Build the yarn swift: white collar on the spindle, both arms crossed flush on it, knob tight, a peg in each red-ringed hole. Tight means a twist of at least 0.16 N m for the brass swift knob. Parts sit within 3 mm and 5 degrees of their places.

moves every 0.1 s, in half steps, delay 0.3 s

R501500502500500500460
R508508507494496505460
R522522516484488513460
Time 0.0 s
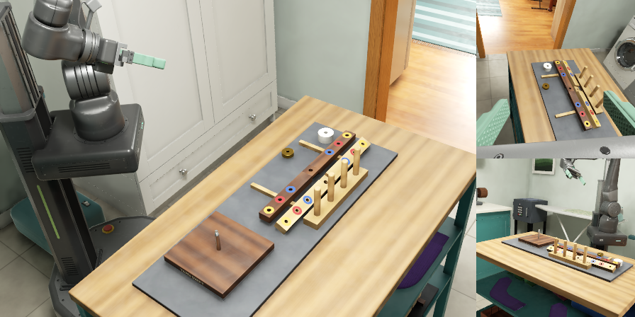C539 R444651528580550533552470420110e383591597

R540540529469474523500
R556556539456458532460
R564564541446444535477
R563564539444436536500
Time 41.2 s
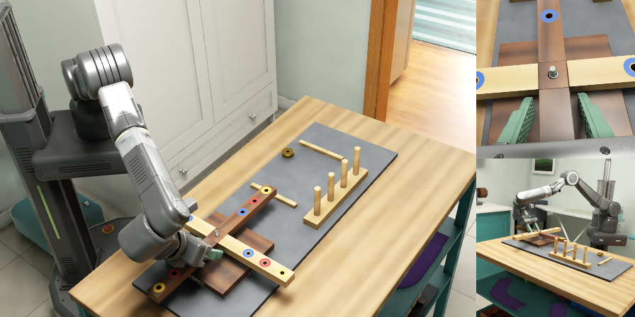C539 R467737467544574551576500435051e420647517

R499478503
R501458506498496501500
R510440524495486503500
R521440545491474505500
R532458571488458508500
R540484587485448510500
R547496591481444507500
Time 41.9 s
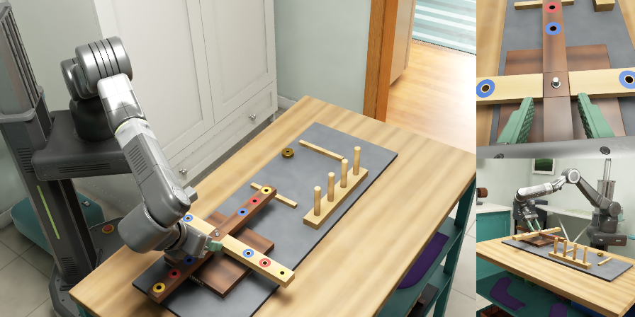C539 R468729468541575552579500438051e420643519

R545498592480442506500
R544498590479442504500
R546498589479444502500
R548498588479444499500
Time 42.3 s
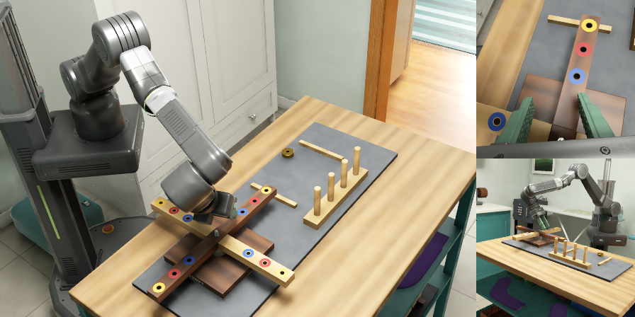C539 R477724485518583553595499469051e431635531

R548496588481444498500
R549496585480444497500
R550496584481444494500
R551496586482444491500
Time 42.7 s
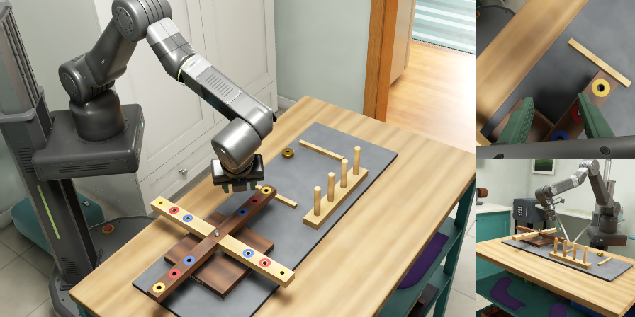C539 R487724504496590543599499511051e440629547

R551496586483444489500
R554496587484444486500
R554496587484444486500
R556496586485444485500
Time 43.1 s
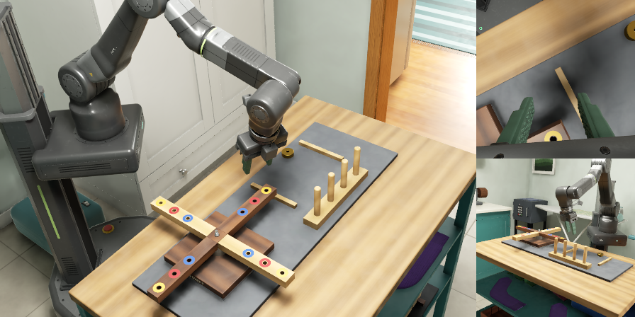C539 R498724522485596525586500551051e446623563

R556496586489444483500
R555496584491446482500
R550496580494450483500
R538496561495462487500
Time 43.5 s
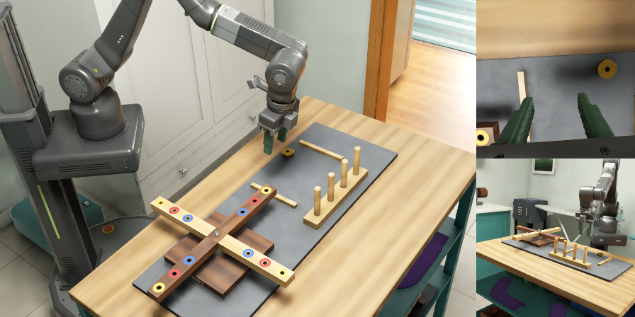C539 R510723540488599508558500582051e449619578

R526496541497474490500
R510498520
R501498506501496497500
hold
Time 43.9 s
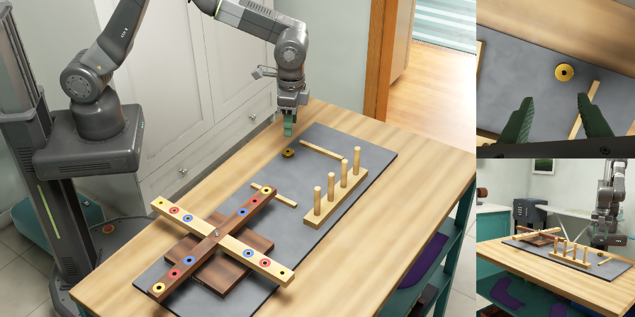C539 R520723556498600500525501597051e449616589

hold
hold
hold
hold
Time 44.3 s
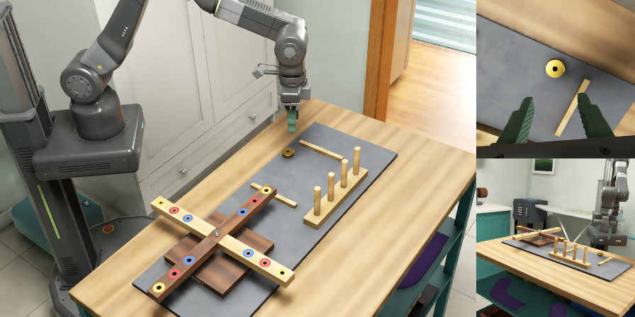C539 R522723559501600500519500598051e449616590

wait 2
R490514503
R484532504
R480552506
R480566506
R487572505
R492568502
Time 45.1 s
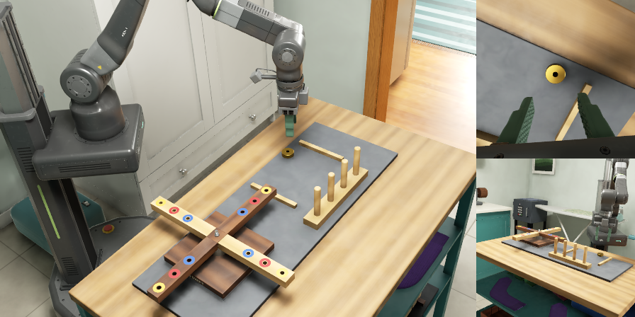C539 R520727559501600500520500598051e449616590

R496554502
R498540501
R498530501500500500500
R498524501
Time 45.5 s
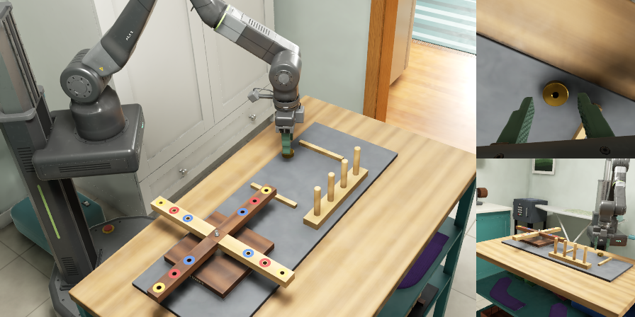C539 R518742560500600500520500598051e454621589

R498514501
hold
hold
R498498501500500500460
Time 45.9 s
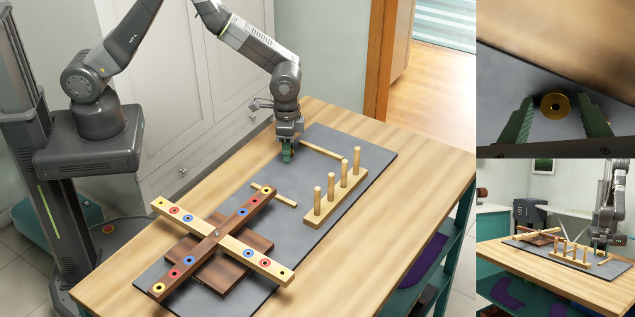C539 R518749560500600500520500598051e458625588

R498498501500500500460
R498498501500500500460
hold
R498498501500500500464
hold
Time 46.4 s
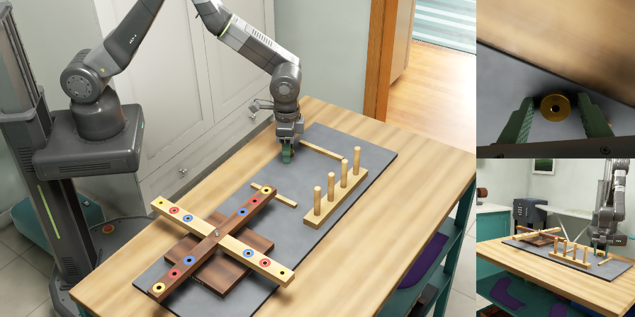C539 R518749560500600500520500598047e458625588

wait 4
R498478501
R498456501
R496428497500498500500
R493410490500494500500
R484408472500480500500
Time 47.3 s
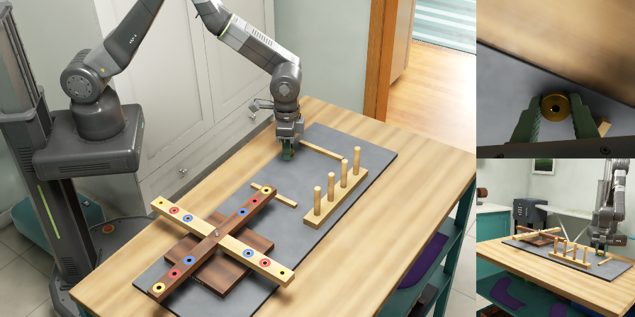C539 R518748560500600500520500598032e458624588

R471420452500464500500
R462444430500448500500
R454468416500438500500
R451488409498432501500
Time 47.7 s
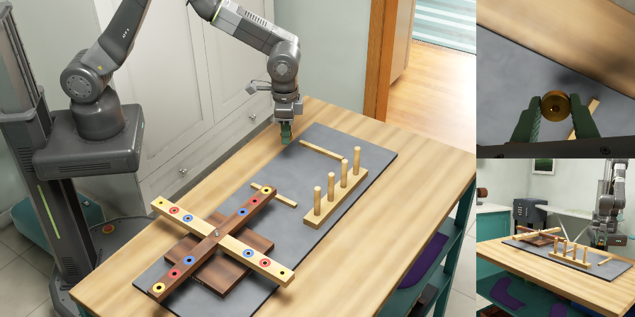C539 R516731557500600500513500599032e449616588

R448496408498432501500
R448498408498432501500
R448498408500430500500
R449500409500430500500
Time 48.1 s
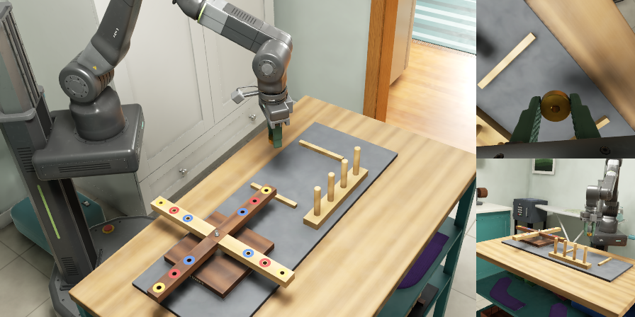C539 R508723540500600500470500595032e442613581

R449498409497430499500
R449498409497430499500
R449496409498430501500
R449498409500430500500
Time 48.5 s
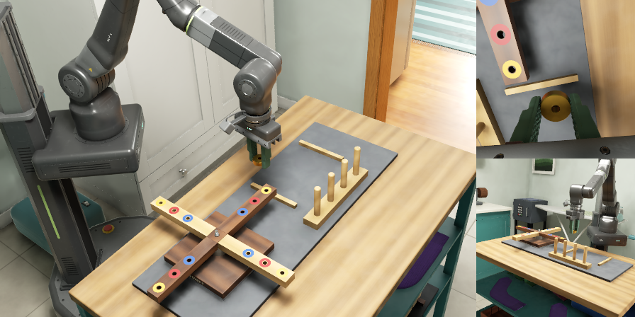C539 R497723520500600501427500569032e439614571

R451498409500430500500
R449498409498432501500
R449496409497432499500
R451498413499434498500
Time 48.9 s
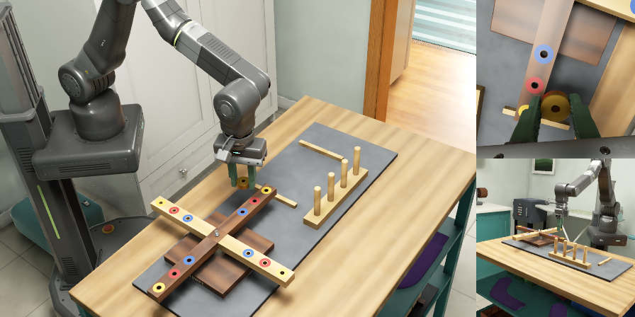C539 R486723500500600500403500524032e435616561

R455500422500438500500
R469508444498456501500
R482514469498474501500
R492510488
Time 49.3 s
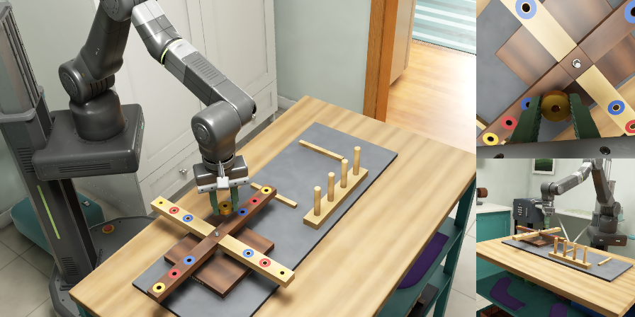C539 R476723480501600500403501475032e432621549

hold
hold
hold
hold
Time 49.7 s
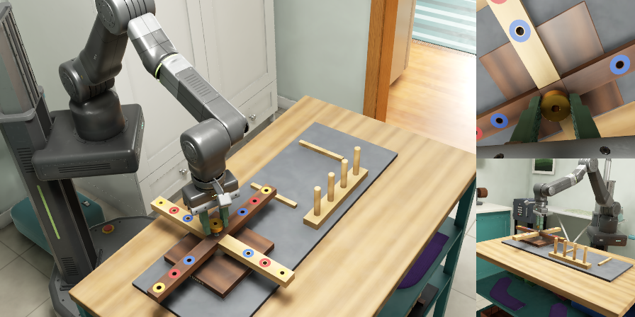C539 R472726471500600500411500454032e432624544

R497504504
R497508504
R496512502500498500500
R498510501
R498510501
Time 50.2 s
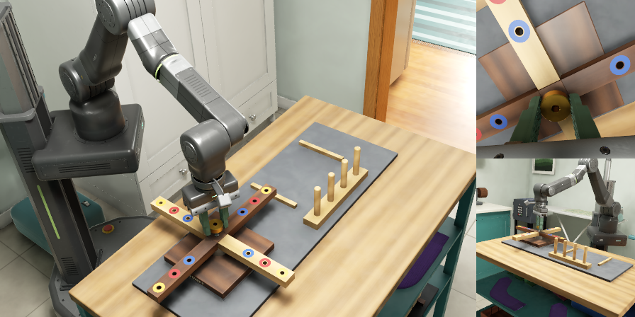C539 R472726472500600500411500454032e432624544

R498510501
R496504502
R496502502
hold
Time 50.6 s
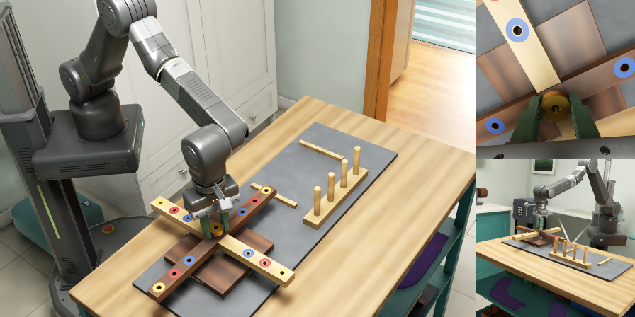C539 R472729472500600500412500453032e432625543

hold
R496502502500548500500
R496502502500594500500
R496502502499612498500
R496502502499614498500
R497502504500616500500
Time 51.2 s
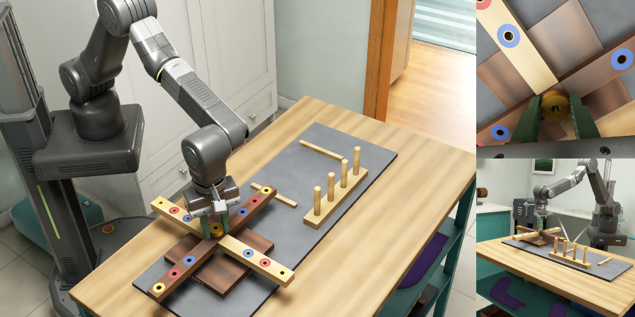C539 R472729472500600500403500474032e432626543

R497502504500616500500
R499502503499614498500
R499502503500614500500
R499502503500616500500
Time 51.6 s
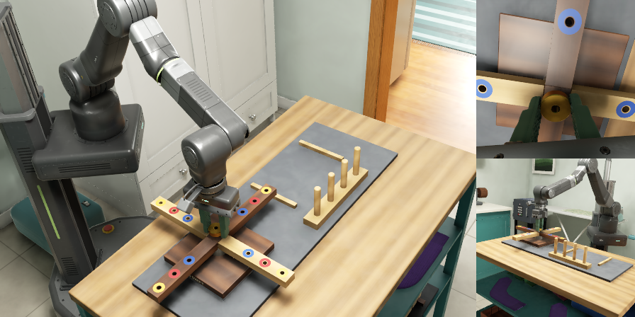C539 R472729472500600500416500554032e432626543

R499502503499616498500
R499502503499614498500
R498502501500614500500
R498502501500616500500
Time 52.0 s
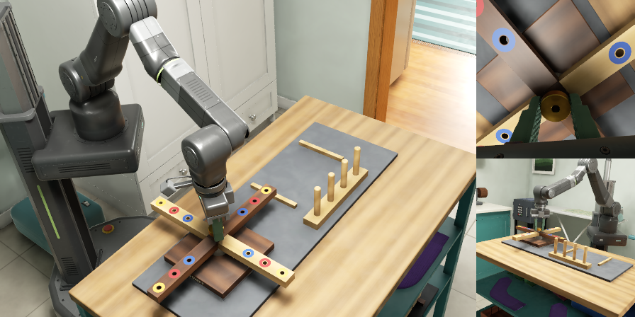C539 R472729472500600500483500599032e433626543

R498502501500616500500
R499502503500614500500
R499502503500614500500
R498502501500616500500
